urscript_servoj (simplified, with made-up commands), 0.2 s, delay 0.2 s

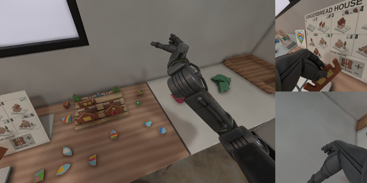R joints 47 23 -43 126 -14 -72 143, 569 -46 521, 72 69 11, 69 -72 -1, 81, tips 13 -10 103, 18 89 104, 3 90 105, -11 90 102, -24 88 86. L joints -41 27 62 109 35 -66 53, 208 649 166, 32 -7 -94, -14 -99 3, 3, tips 13 -31 104, 18 -47 106, 3 -46 105, -11 -43 102, -23 -43 92. Torso joints 890. Base. Camera 132 9 701, 69 6 -72, 9 -100 0
right: servoj([0.8250, 0.4057, -0.7490, 2.1932, -0.2471, -1.2563, 2.4963])
right: rq_move(0)
right: set_thumb([0.013, -0.010, 0.103])
right: set_index([0.018, 0.089, 0.104])
right: set_middle([0.003, 0.090, 0.105])
right: set_ring([-0.011, 0.090, 0.102])
right: set_little([-0.024, 0.088, 0.086])
left: servoj([-0.7138, 0.4779, 1.0894, 1.9106, 0.6188, -1.1545, 0.9275])
left: rq_move(246)
left: set_thumb([0.013, -0.031, 0.104])
left: set_index([0.018, -0.047, 0.106])
left: set_middle([0.003, -0.046, 0.105])
left: set_ring([-0.011, -0.043, 0.102])
left: set_little([-0.023, -0.043, 0.092])
set_torso([0.890])
set_base([0.000, 0.000, 0.0000])

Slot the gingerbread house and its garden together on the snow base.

right: servoj([0.8263, 0.4045, -0.7492, 2.1912, -0.2468, -1.2566, 2.4960])
left: servoj([-0.7261, 0.4557, 1.1626, 1.7262, 0.5075, -1.0666, 0.9561])
left: rq_move(255)
left: set_thumb([0.011, -0.045, 0.099])
left: set_index([0.017, -0.039, 0.103])
left: set_middle([0.003, -0.043, 0.104])
left: set_ring([-0.010, -0.040, 0.101])
